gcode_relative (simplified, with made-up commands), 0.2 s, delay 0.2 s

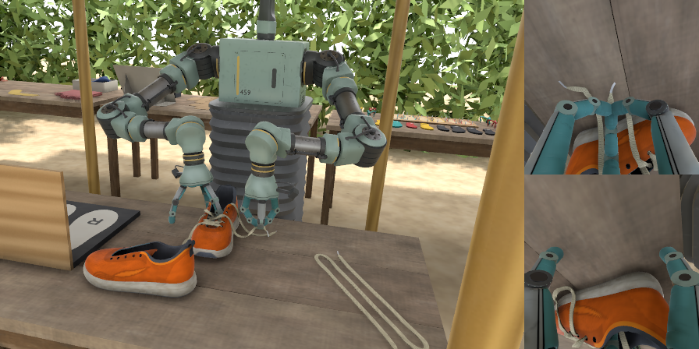R 406 -87 26, 8 15 -98, -55 83 8, 142, tips 0 -82 146, 71 41 146, -71 41 147. L 465 102 41, 0 -1 -100, 97 26 0, 0, tips 0 7 134, 5 -4 133, -6 -4 134. Base. Camera 1478 314 535, -93 -19 -32, -22 97 5

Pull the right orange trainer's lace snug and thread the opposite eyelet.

T2 G91 G1 X16.6 Y-1.5 Z46.1 A-0.2 B0.0 C12.1 S0.1
